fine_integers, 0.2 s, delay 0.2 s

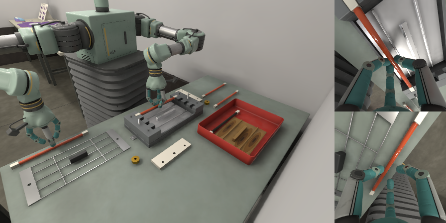R 188 -468 44, 0 0 -100, -98 20 0, 33, tips 0 -24 147, 21 12 146, -21 12 146. L 378 -43 58, 9 -4 -99, 97 -21 10, 5, tips 0 18 146, 5 -4 145, -6 -4 145. Base. Camera 809 -618 525, -44 69 -58, 83 56 3
18822,-46762,4388,19851,-24337,40,3297,0,-2446,14687,2122,1223,14618,-2124,1221,14644,37834,-4293,5832,23779,19084,703,548,0,1801,14637,470,-447,14535,-637,-436,14450,0,0,0

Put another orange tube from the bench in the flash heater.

18827,-46763,4387,19851,-24338,40,3288,0,-2448,14703,2057,1219,14609,-2139,1219,14640,37871,-4342,5572,23772,19086,700,851,0,2003,14649,657,-577,14556,-809,-569,14466,11,19,1
